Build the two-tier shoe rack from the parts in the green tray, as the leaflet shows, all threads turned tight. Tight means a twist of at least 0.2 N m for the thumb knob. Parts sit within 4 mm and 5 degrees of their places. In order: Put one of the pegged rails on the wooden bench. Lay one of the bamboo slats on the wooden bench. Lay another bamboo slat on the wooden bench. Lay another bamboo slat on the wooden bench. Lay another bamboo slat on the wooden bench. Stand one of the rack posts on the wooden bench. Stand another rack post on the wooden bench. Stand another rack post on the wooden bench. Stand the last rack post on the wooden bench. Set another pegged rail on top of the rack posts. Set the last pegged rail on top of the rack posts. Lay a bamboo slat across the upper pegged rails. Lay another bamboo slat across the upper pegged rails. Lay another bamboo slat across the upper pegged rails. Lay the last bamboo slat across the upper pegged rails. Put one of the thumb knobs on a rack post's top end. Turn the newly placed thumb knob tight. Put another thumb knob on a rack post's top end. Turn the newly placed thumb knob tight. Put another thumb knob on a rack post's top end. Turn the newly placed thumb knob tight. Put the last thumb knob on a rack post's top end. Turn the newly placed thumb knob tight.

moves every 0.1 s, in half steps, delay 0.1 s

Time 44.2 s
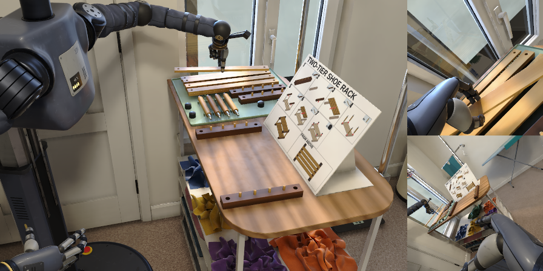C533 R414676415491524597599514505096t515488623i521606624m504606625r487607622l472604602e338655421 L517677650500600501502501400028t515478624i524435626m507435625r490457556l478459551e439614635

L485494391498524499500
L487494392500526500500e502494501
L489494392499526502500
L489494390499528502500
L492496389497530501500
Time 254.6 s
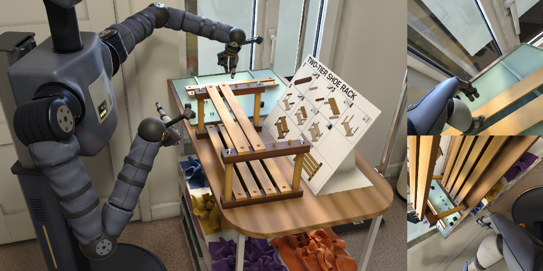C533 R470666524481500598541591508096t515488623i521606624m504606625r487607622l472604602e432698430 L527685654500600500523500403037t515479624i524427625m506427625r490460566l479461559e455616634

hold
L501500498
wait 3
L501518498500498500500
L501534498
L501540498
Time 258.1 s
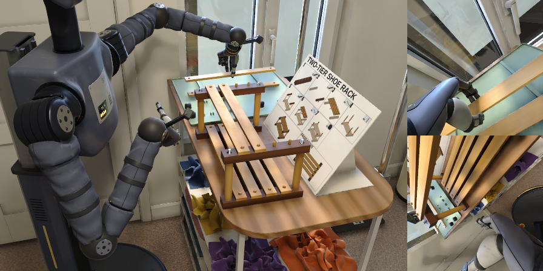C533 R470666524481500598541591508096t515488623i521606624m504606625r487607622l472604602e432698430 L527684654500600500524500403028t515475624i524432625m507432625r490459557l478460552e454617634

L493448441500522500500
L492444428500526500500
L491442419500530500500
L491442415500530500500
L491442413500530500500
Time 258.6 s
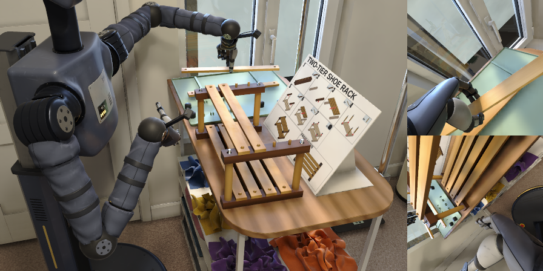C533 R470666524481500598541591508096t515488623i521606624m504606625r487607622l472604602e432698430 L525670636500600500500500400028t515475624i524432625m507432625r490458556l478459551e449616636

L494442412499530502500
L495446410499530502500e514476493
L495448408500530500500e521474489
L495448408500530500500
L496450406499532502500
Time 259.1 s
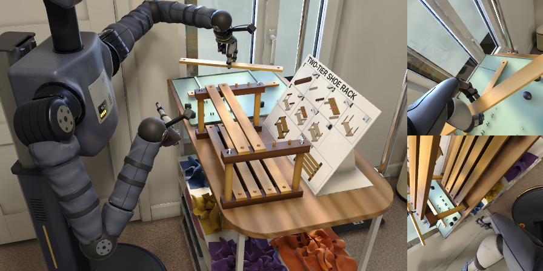C533 R470666524481500598541591508096t515488623i521606624m504606625r487607622l472604602e432698430 L524655612501600501473501404028t515475624i524432625m507432625r490458556l478459551e450612635

L501454406499532502500
L503458405499530502500
L507462402500530500500e543462472
L509466400500532500500e546460466
L514474400498532499500e548462461
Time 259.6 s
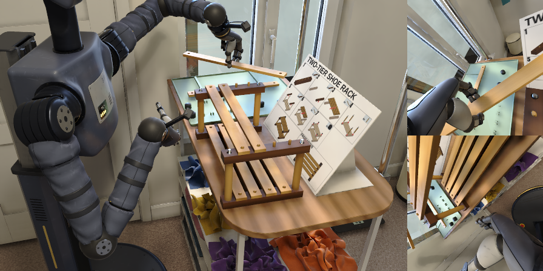C533 R470666524481500598541591508096t515488623i521606624m504606625r487607622l472604602e432698430 L524644586501600502446502416028t515475624i524432625m507432625r490458556l478459551e461605629

L518482400497532501500e550464455
L521490399499532502500
L523494397500532500500
L521496397498532499500
L519496398498534499500
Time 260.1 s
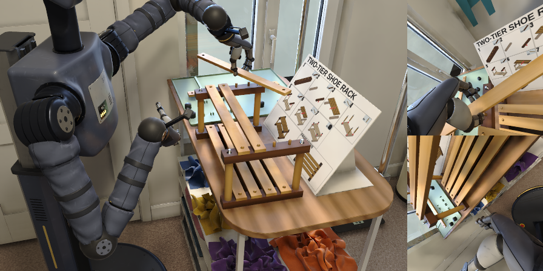C533 R470666524481500598541591508096t515488623i521606624m504606625r487607622l472604602e432699430 L529640559500600501424501436028t515475624i524432625m507432625r490458556l478459551e475596617

L519496398500534500500e544480442
L516498399500534500500e541480441
L514502400498534499500e535486443
L511508406498532499500
L510514420498528499500
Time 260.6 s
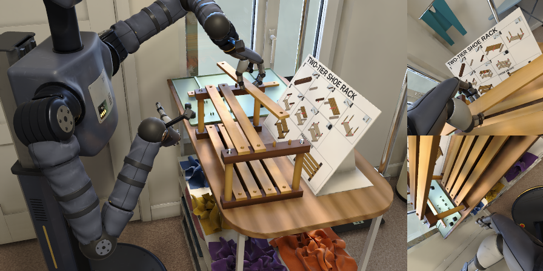C533 R470666524481500598541591508096t515488623i521606624m504606625r487607622l472604602e431698430 L534640531500600501407501463028t515475624i524432625m507432625r490458556l478459551e487591601

L510520437498524499500
L506528457500516500500
L503530475500510500500
L500520489
L499506497498502499500
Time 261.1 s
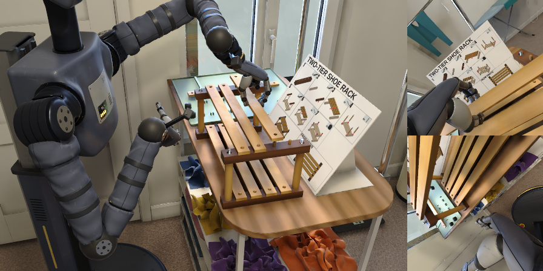C533 R470666524481500598541591508096t515488623i521606624m504606625r487607622l472604602e432698430 L536647518500600501402500478028t515475624i524432625m507432625r490458556l478459551e493593592

hold
hold
hold
L502504501
L502508501502500501500
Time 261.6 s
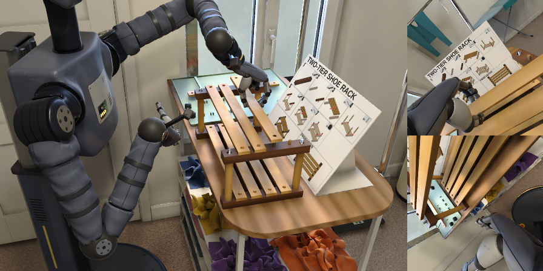C533 R470666524481500598541591508096t515488623i521606624m504606625r487607622l472604602e432698430 L536647518500600500402500479028t515475624i524432625m507432625r490458556l478459551e493594592

L502508501
L500508500
L498512499
L498516499
L500510500
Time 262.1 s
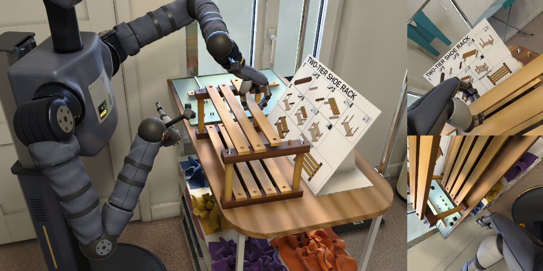C533 R470666524481500598541591508096t515488623i521606624m504606625r487607622l472604602e432698430 L536650518500600501402500479028t515475624i524432625m507432625r490458556l478459551e494595591

hold
hold
L498500499
L498502499498500499500e497494503
L500502500
L500500500498500499500
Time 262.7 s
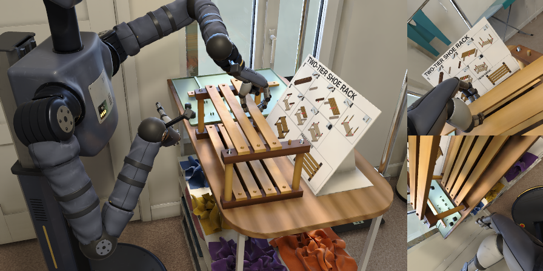C533 R470666524481500598541591508096t515488623i521606624m504606625r487607622l472604602e432698430 L536651518500600500402500479028t515475624i524432625m507432625r490458556l478459551e494596591

hold
hold
L498502499498500499500
L497502501
L497502501498500499500
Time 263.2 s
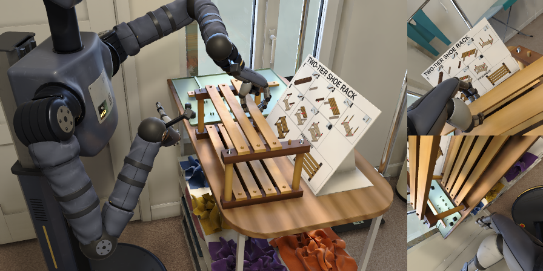C533 R470666524481500598541591508096t515488623i521606624m504606625r487607622l472604602e432698430 L536652518501600499402501479028t515475624i524432625m507432625r490458556l478459551e493595592

hold
L500500500
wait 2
L498496499
L500494500t501494499i500503500m500503500r500499500
Lt500498500i500501500m500501500
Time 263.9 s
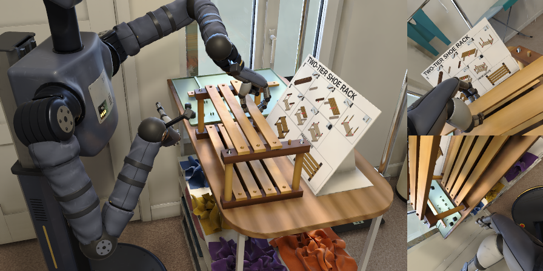C533 R470666524481500598541591508096t515488623i521606624m504606625r487607622l472604602e432699430 L536652518501600499402500479028t515475624i524432625m507432625r490458556l478459551e493596593

L504496501t500501500i500499500m500499500r500501500
L504496501t500502500i500498500m500498500r500501500
L504496501t500503500i500496500m500497500
L502494501i500497500
L500492500i500499500
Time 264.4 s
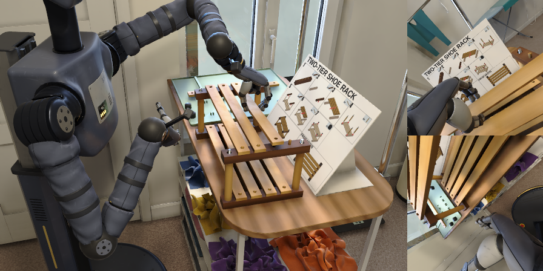C533 R470666524481500598541591508096t515488623i521606624m504606625r487607622l472604602e432698430 L536651518501600499402501479033t515477624i524429625m507429626r490458556l478459551e493595593

L500494500m500499500r500500501l500501501
Lt500501500i499500500r500502503l501502503
Li500499500m500499500r500501506l501501505
Li500499500
Lr500500503l500500502
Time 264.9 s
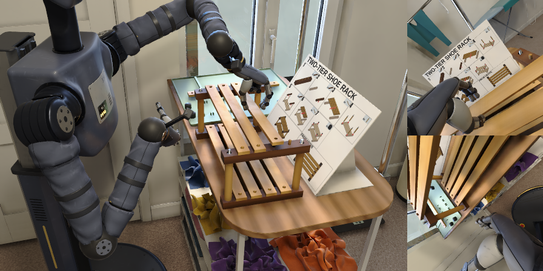C533 R470666524481500598541591508096t515488623i521606624m504606625r487607622l472604602e432698430 L537650518501600499402501479036t515479624i524428625m507427626r490460560l479461554e493595593

L499504497502500501500r500500502l500500502
L497508497r500500502
L497508497501500503500r500500502l500500502
Lr500500502
L500502500r500500502l501500501
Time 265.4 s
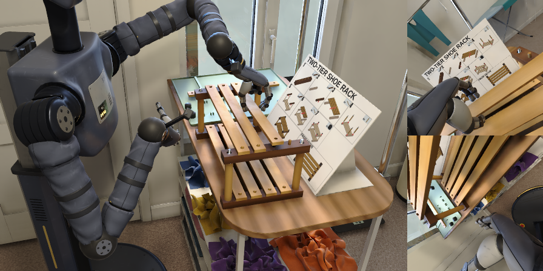C533 R470666524481500598541591508096t515488623i521606624m504606625r487607622l472604602e432698430 L536651518500600499402500479037t515479624i524427625m507427626r490460564l478461558e493595592

Lt500501500l501500501
Lt500495500i500505500m500506500
hold
Li500505500m500506500
Lt500501500m500501499
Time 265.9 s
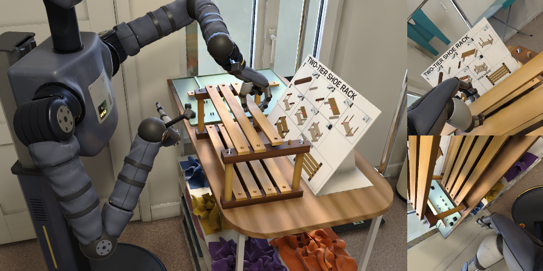C533 R470666524481500598541591508096t515488623i521606624m504606625r487607622l472604602e432699430 L536651518500600500402500479030t515476624i524431625m507431626r490460566l479461559e493596592

Lt500496499m499503499r500500499
Lt501490498i499503499m499504498r500500497l500500498
hold
Li499503499m500505499r500500497l501500497
Li500504499r500500497
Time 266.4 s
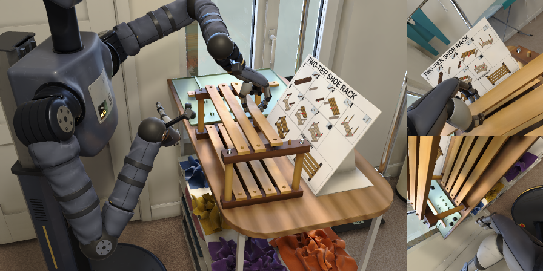C533 R470666524481500598541591508096t515488623i521606624m504606625r487607622l472604602e432699430 L536651518500600500402500479028t515475624i523432625m506432625r490460563l479461557e493596592

Ll501499498
Lr500500497l500500498
hold
L499500502r500499497l500500498
Lt500495499i500502500m500502499r500500499l500499499
L502500501t499500500i499500500m500501500r500500501l500500501
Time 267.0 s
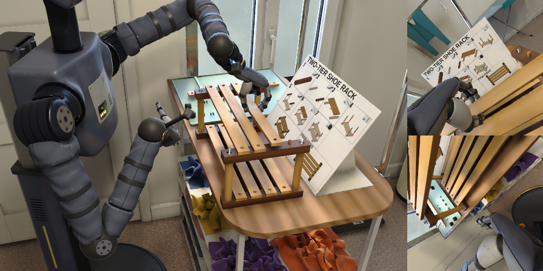C533 R470666524481500598541591508096t515488623i521606624m504606625r487607622l472604602e432698430 L536651518500600500402500479028t515475624i524432625m506432626r490459559l479460553e493596592

L504500500t500502500i500498500m500498500
L504498500t500503500i500497500m500497500
L502494501t500503500i500496500m500496500
L500492500i500497500m500495500r500500501l501500501
L500494500m500497500r500500502l501500502
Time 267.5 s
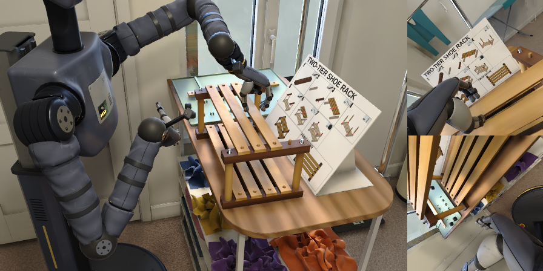C533 R470666524481500598541591508096t515488623i521606624m504606625r487607622l472604602e432698430 L537650518500600500402500479036t515479625i524428625m506428626r490460560l478460555e493596592

L500496500i500499500r500500503l501501502
Lr500499503l500501502
Lr500500502l500500502
Lr500500502l500500502
L499488502r500500502
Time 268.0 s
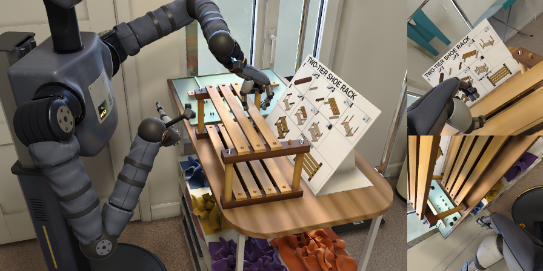C533 R470666524481500598541591508096t515488623i521606624m504606625r487607622l472604602e432698430 L537650518500600500402500479038t515480625i524427625m506426626r490459564l479461558e493595592

L499464504500498500500l500500501
L498448523500490500500r500500501
L495448556500480500500e473476530
L495458584500472500500i500499500e466484549
L493474600500468500500e463494556
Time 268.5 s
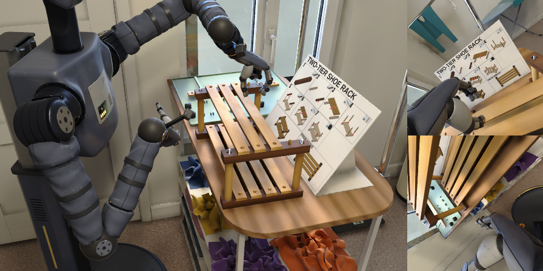C533 R470666524481500598541591508096t515488623i521606624m504606625r487607622l472604602e432699430 L536640526500600499405500469038t515480625i524427625m506426626r490460566l479461559e490592595

L493488605502466501500i500499500e463504556
L493498605502464501500e461510556
L491506604502464501500e462516554
L493512605502464501500e462520552
L493520605500462500500e462524547
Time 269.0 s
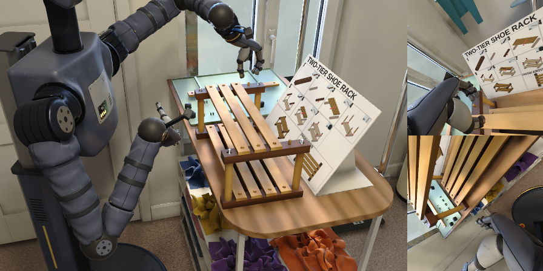C533 R470666524481500598541591508096t515488623i521606624m504606625r487607622l472604602e432699430 L534638554500600500420500440039t515480625i524426625m506426626r490460566l479461559e480593611

L494526603500462500500e463528544
L493530600502464501500e465530540
L495534599502464501500e464526537
L494540597502462501500
L494542597502464501500
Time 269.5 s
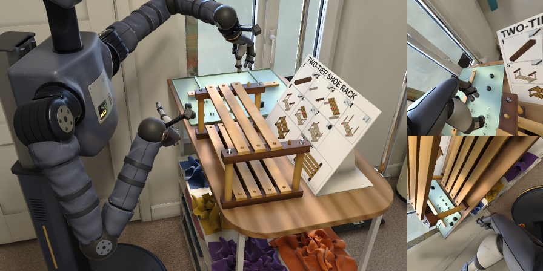C533 R470666524481500598541591508096t515488623i521606624m504606625r487607622l472604602e432698430 L533646582500600499445499416039t515480625i524426625m506426626r490460566l479461559e469600623

L495544595500464500500
L495546595501464498500
L496548593503464499500
L496548593502464501500
L496550593500462500500e483516510
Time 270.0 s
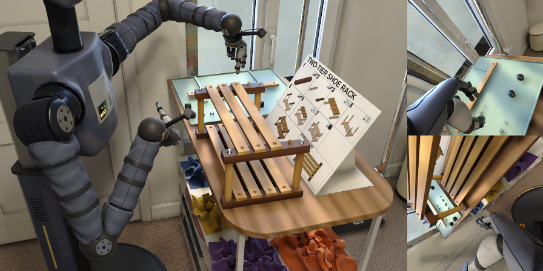C533 R470666524481500598541591508096t515488623i521606624m504606625r487607622l472604602e432698430 L532658608500600500476500403039t515480625i524426625m506426626r490460566l479461559e461609630

L494552592500462500500
L495552588501464498500
L496556587502466501500
L497556578502468501500
L498554566500472500500
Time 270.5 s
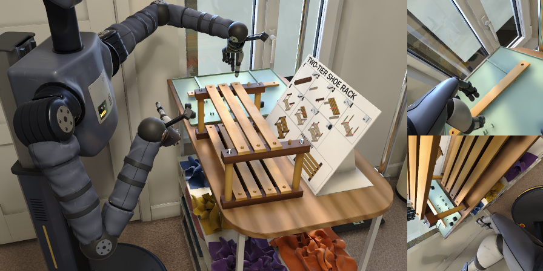C533 R470666524481500598541591508096t515488623i521606624m504606625r487607622l472604602e432699430 L530673632499600500510500400039t515480625i524426625m506426626r490460566l479461559e457614632

L498552549501480498500
L498548532503486499500
L498534516502492501500
L500514504500496500500
L500502500
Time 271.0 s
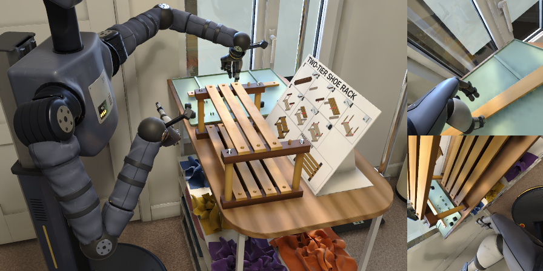C533 R470666524481500598541591508096t515488623i521606624m504606625r487607622l472604602e432699430 L530685642499600500525500403039t515480625i524426625m506426626r490460566l479461559e459617632

hold
hold
L501516498e503494497
L503532499
L503538499
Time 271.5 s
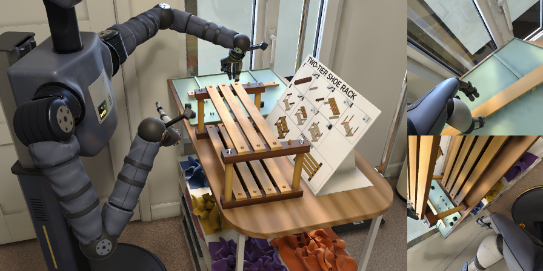C533 R470666524481500598541591508096t515488623i521606624m504606625r487607622l472604602e432699430 L530687642500600500525500403039t515480625i524426625m506426626r490460566l479461559e460617631

L501536498
L500528500
L498520499
L498512499
hold
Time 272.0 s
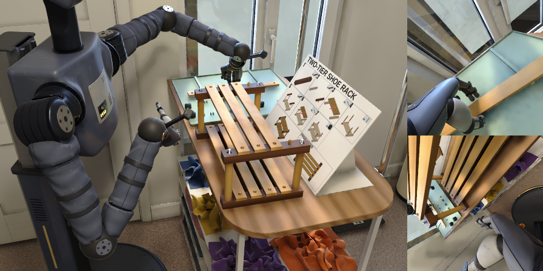C533 R470666524481500598541591508096t515488623i521606624m504606625r487607622l472604602e432698430 L530695642500600500525500403039t515480625i524426625m506426626r490460566l479461559e462618630

hold
Lt500495500i500504500m500505500
Lt500494500i500505500m500506500
Lt500494500i500505500m500506500
Lt500495500i500505500m500506500
Lt500500499i500505500m500501499
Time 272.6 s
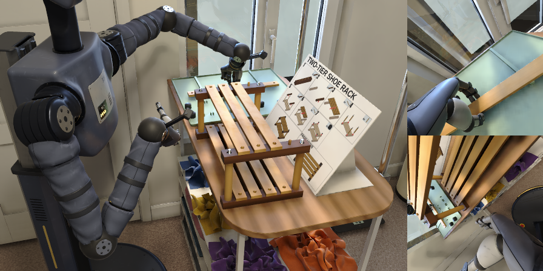C533 R470666524481500598541591508096t515488623i521606624m504606625r487607622l472604602e432698430 L530695642500600500525500403030t515476625i524430625m506431626r490460566l479461559e462619630

Lt500497499i500501500m500503499
Lt501491498i500502499m500504498r500500498l500500499
Lt501488498i499502499m500505499r500500497l501500497
L501498498i499503499
L501492498m499505498r500500497l501499497
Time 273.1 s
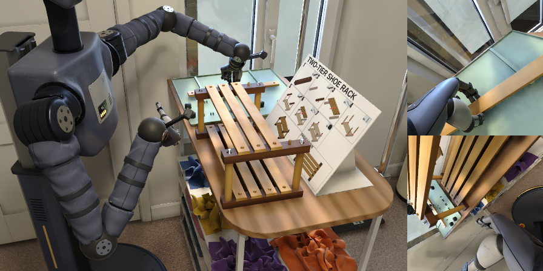C533 R470666524481500598541591508096t515488623i521606624m504606625r487607622l472604602e432698430 L530695642500600500525500403028t515475624i524432625m507432626r490460564l479461558e462619630

L500484500t501491498r500500497
L500472500i500504499l500500498
L500464500r500500497l500500498
L498456499
L500456500t500491498r499499497l500499498
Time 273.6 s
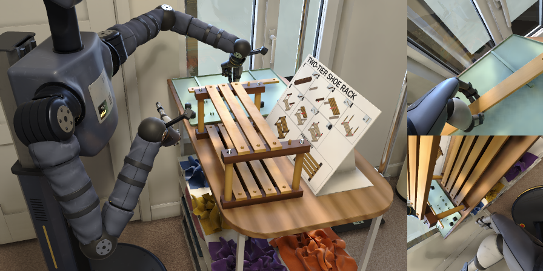C533 R470666524481500598541591508096t515488623i521606624m504606625r487607622l472604602e432698430 L530690642500600500525500403028t515475624i524432625m506432625r491460560l479460554e461618631

L500470500
hold
Lr500499498l500499499
hold
L499496497500502500500
